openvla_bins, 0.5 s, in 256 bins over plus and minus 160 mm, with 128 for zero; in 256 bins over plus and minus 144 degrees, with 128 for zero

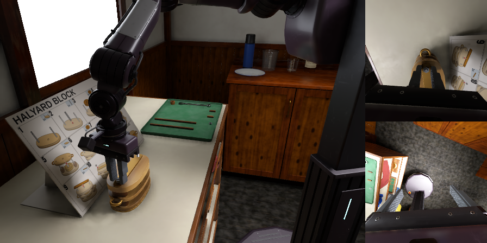R 559 -422 1202, 0 91 42, 98 -8 16, 110. L -163 141 668, 0 90 43, -90 -19 40, 21. Base. Camera 1371, 0 -91 -42

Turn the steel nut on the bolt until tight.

128 128 128 128 128 128 255 128 128 128 128 109 119 49 128 128 128
